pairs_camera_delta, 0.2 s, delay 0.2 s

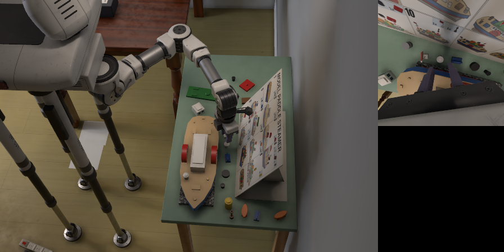R 145 38 1737, 6 58 81, 40 73 -56, 34. Base. Camera 1528, -7 -58 -81

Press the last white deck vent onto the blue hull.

position x=+4 y=+14 z=+24 rotation rx=+0.2 ry=+0.2 rz=-0.4 | base forward=+0 left=+0 turn_left=+0.0
